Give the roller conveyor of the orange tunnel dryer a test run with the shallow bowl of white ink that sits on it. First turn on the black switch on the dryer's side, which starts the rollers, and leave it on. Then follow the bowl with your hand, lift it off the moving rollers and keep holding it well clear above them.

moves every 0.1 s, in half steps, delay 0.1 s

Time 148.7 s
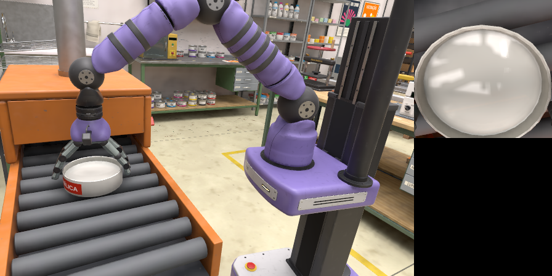C521 R434593417500600500404500472126t518416640i518585640m482585640r482415640e501486438

R490502518t500504502i500493504m500493504r500507504
R490500518t500504502i500494503m500494503r500508504
R490500518t500503502i500499500m500495503r500502501
R490500518t500498499i500498501m500499500r500503501
R490500518t500508503i500481507m500482506r500520507
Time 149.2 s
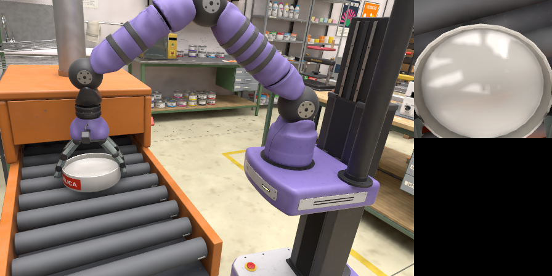C521 R431594422500600500404500472126t518420643i518580643m482578645r482420644e500488441

R490500518t500521506i500462509m500464508r500539509
R490500518t500531507i500449507m500451506r500552507
R490502518r500551506
R490502518
R493496512r500548506
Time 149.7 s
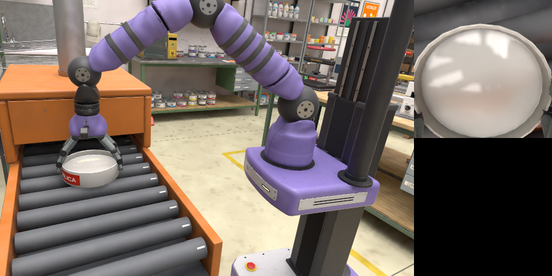C521 R429594427500600500404500472126t519425644i518573645m482571646r482426645e499489443

R498486506
R501472498
R500454497
R500438497
R502422494
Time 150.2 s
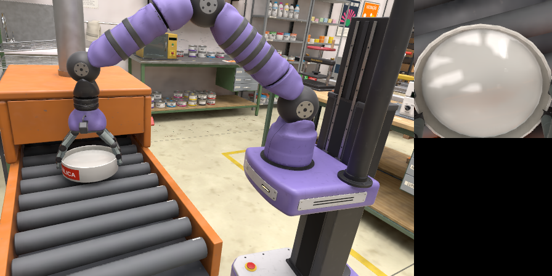C521 R428590429500600500404500472126t519424644i518573645m482571646r482427645e500487444

R506416489
R507416488
R507424488
R507430488
R507440488
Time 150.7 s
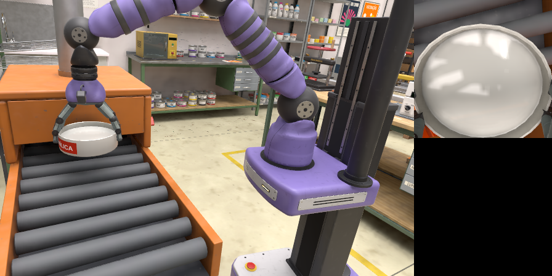C521 R429570426500600500404500472126t519424644i518573645m482571646r482427645e506480444

R506450489
R506462492
R504474495
R503484497
hold
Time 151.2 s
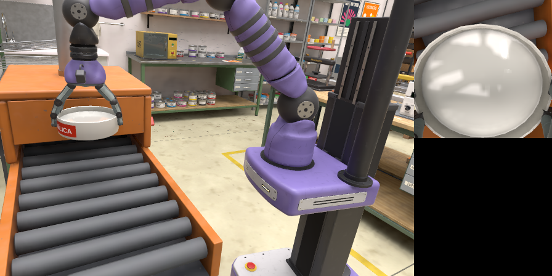C521 R431559423500600500404500472126t519424644i518573645m482571646r482427645e509477443

hold
hold
hold
Rt499528507i501455506m501457505
hold
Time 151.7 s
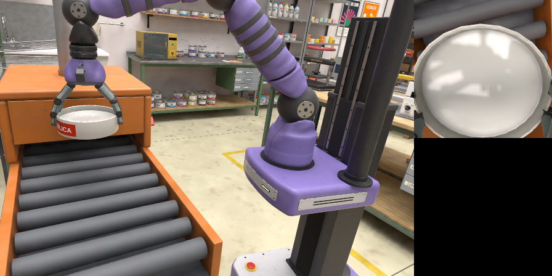C521 R431559423500600500404500472126t519424644i518573645m482571646r482427645e509477443

hold
hold
hold
hold
hold
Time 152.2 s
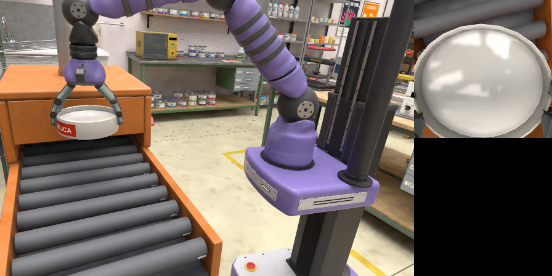C521 R431559423500600500404500472126t518424644i518573645m482571646r482427645e509477443

hold
hold
hold
hold
hold
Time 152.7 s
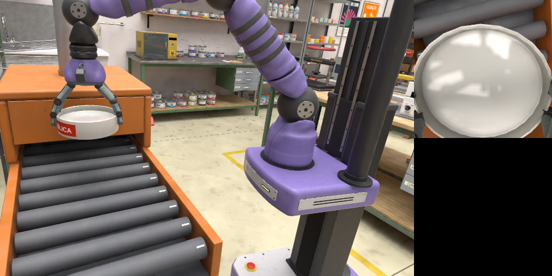C521 R431559423500600500404500472126t518424644i518573645m482571646r482427645e509477443

hold
hold
hold
hold
Rt499529507i501456506m501458505r501547506
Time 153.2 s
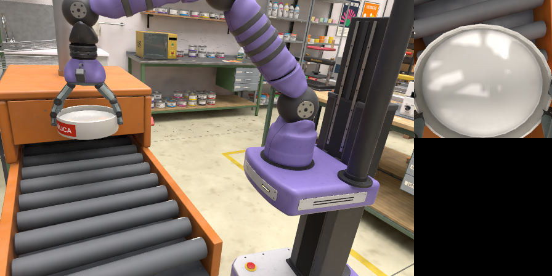C521 R431559423500600500404500472126t518424644i518573645m482571646r482427645e509477443

hold
hold
hold
hold
hold
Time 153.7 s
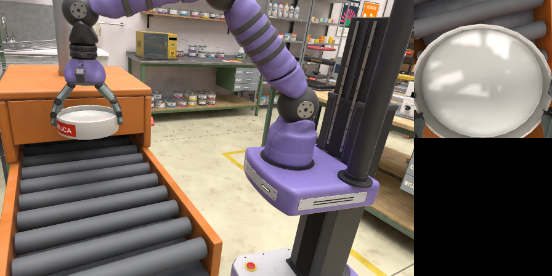C521 R431559423500600500404500472126t518424644i518573645m482571646r482427645e509477443

hold
hold
hold
hold
hold
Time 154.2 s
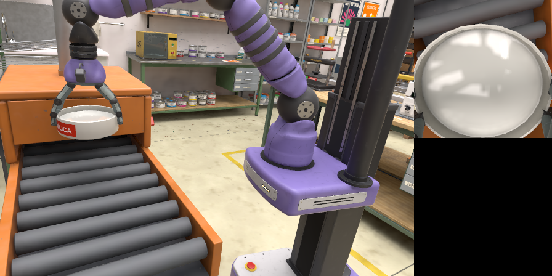C521 R431559423500600500404500472126t518424644i518573645m482571646r482427645e509477443

hold
hold
hold
hold
hold
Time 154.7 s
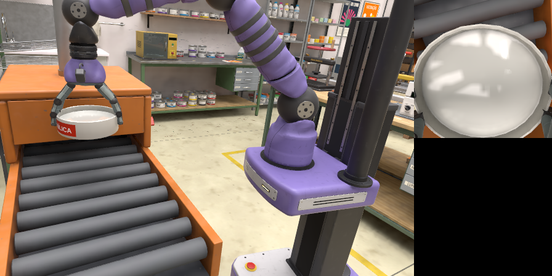C521 R431559423500600500404500472126t518424644i518573645m482571646r482427645e509477443

Rt499530507i501456506m501458505r501548506
Ri501456506m501458505r501548506
Ri501456506m501458505r501548506
Ri501456506m501458505r501547506
Ri501456506m501458505r501547506
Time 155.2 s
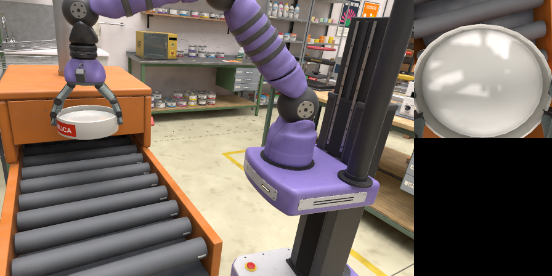C521 R431559423500600500404500472126t518424644i518573645m482571646r482427645e509477443

Ri501456506m501458505r501548506
Ri501456506m501458505r501548506
Ri501456506m501458505r501547506
Ri501456506m501458505r501547506
Ri501456506m501459505r501548506
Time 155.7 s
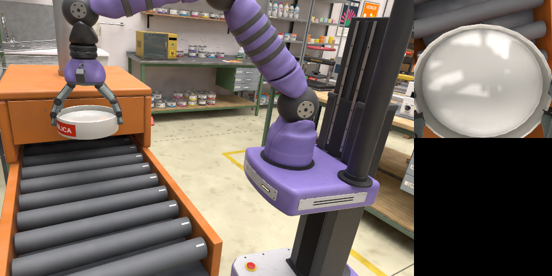C521 R431559423500600500404500472126t518424644i518573645m482571646r482427645e509477443

Ri501456506m501459505r501548506
Ri501456506m501459505r501547506
Ri501456507m501458506r501547506
Ri501456507m501458506r501547506
Ri501456506m501458505r501547506
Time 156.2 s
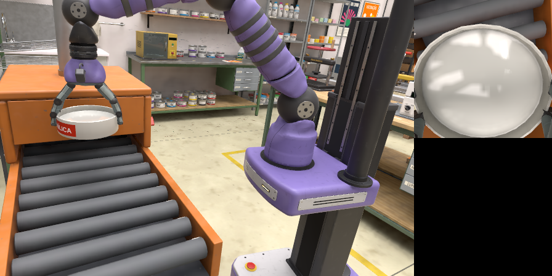C521 R431559423500600500404500472126t518424644i518574645m482571646r482427645e509477443

Ri501456506m501458505r501547505
Ri501456506m501458505r501547505
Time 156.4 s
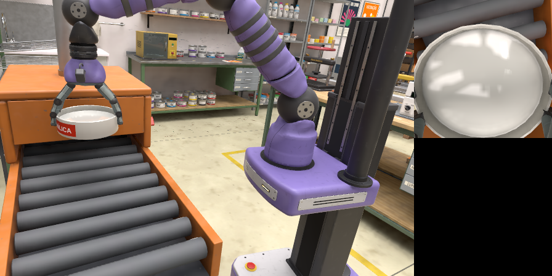C521 R431559423500600500404500472126t518424644i518574645m482571646r482427645e509477443

Ri501456506m501458505r501547505
Ri501456507m501458506r501547506
Ri501455507m501458506r501546506
Ri501455506m501458505r501546505
Ri501455506m501458505r501546505
Ri501455507m501458506r501546506
Ri501455507m501458506r501546506
Ri501455507m501458506r501546506
Ri501455506m502458505r501546505
Ri502455506m502458505r502546505
Ri502455507m502458506r502546506
Ri502455507m502458506r502546506
Ri502455507m502458506r502546506
Ri502455507m502458506r502546506
Ri502455506m502458505r502546505
Ri502455506m502458505r502546505
Ri502455507m502458506r502546506
Ri502456507m502458506r502546506
Ri502456507m502458506r502546506
Ri502455507m502458506r502546506
Ri502455507m502458506r502546506
Ri502455507m502458506r502546506
Ri502455507m502458506r502546506
Ri502455507m502458506r502546506
Ri502455507m502458506r502546506
Ri502455507m502458506r502546506
Ri502455507m502458506r502546506
Ri502455507m502458506r502546506
Rt499530507i502455507m502458506r502546506
Ri502455507m502458506r502546506
Ri502455507m502458506r502546506
Ri502455506m502458505r502546505
Ri502455506m502458505r502546505
Ri502455507m502458506r502546506
Ri502455507m502458506r502546506
Ri502455507m502458506r502546506
Ri502455507m502458506r502546506
Ri502455507m502458506r502546506
Ri502455507m502458506r502546506
Ri502455507m502458506r502546506
Ri502455507m502458506r502546506
Ri502455507m502458506r502546506
Ri502455507m502458506r502546506
Ri502455507m502458506r502546506
Ri502455507m502458506r502546506
Ri502455507m502458506r502546506
Ri502455507m502458506r502546506
Ri502455507m502458506r502546506
Ri502455507m502458506r502546506
Ri502455507m502458506r502545506
Ri502455507m502458506r502545506
Ri502455507m502458506r502545506
Ri502455507m502458506r502545506
Ri502455507m502458506r502545506
Ri502455507m502458506r502545506
Ri502455507m502458506r502545506
Ri502455507m502458506r502545506
Ri502455507m502458506r502545506
Ri502455507m502458506r502545506
Ri502455507m502458506r502545506
Ri502455507m502458506r502545506
Ri502455507m502458506r502545506
Ri502455507m502458506r502545506
Ri502455507m502457506r502545506
Ri502455507m502457506r502545506
Ri502455507m502458506r502545506
Ri502455507m502458506r502545506
Ri502455507m502457506r502545506
Ri502455507m502457506r502545506
Ri502455507m502457506r502545506
Ri502455507m502457506r502545506
Ri502455507m502457506r502545506
Ri502455507m502457506r502545506
Ri502455507m502457506r502545506
Ri502455507m502457506r502545506
Ri502455507m502457506r502545506
Ri502455507m502457506r502545506
Ri502455507m502457506r502545506
Ri502455507m502457506r502545506
Ri502455507m502457506r502545506
Ri502455507m502457506r502545506
Ri502455507m502457506r502545506
Ri502455507m502457506r502545506
Ri502455507m502457506r502545506
Ri502455507m502457506r502545506
Rt498531507i502455507m502457506r502545506
Ri502455507m502457506r502545506
Ri502455507m502457506r502545506
Ri502455507m502457506r502545506
Ri502455507m502457506r502545506
Ri502455507m502457506r502545506
Ri502455507m502457506r502545506
Ri502455507m502457506r502545506
Ri502455507m502457506r502545506
Ri502455507m502457506r502545506
Ri502455507m502457506r502545506
Ri502455507m502457506r502545506
Ri502455507m502457506r502545506
Ri502455507m502457506r502545506
Ri502455507m502457506r502545506
Ri502455507m502457506r502544506
Ri502455507m502457506r502544506
Ri502455507m502457506r502544506
Ri502455507m502457506r502544506
Ri502455507m502457506r502544506
Ri502455507m502457506r502544506
Ri502455507m502457506r502544506
Ri502455507m502457506r502544506
Ri502455507m502457506r502544506
Ri502455507m502457506r502544506
Ri502455507m502457506r502544506
Ri502455507m502457506r502544506
Ri502455507m502457506r502544506
Ri502455507m502457506r502544506
Ri502455507m502457506r502544506
Ri502455507m502457506r502544506
Rt499531506i502455506m502457505r502544506
Ri502455506m502457505r502544506
Ri502455507m502457506r502544506
Ri502455507m502457506r502544506
Ri502455507m502457506r502544506
Ri502455507m502457506r502544506
Ri502455507m502457506r502544506
Ri502455507m502457506r502544506
Ri502455507m502457506r502544506
Ri502455507m502457506r502544506
Ri502455507m502457506r502544506
Ri502455507m502457506r502544506
Ri502455507m502457506r502544506
Ri502455507m502457506r502544506
Ri502455507m502457506r502544506
Ri502455507m502457506r502544506
Ri502455507m502457506r502544506
Ri502455507m502457506r502544506
Ri502455507m502457506r502544506
Ri502455507m502457506r502544506
Ri502455507m502457506r502544506
done
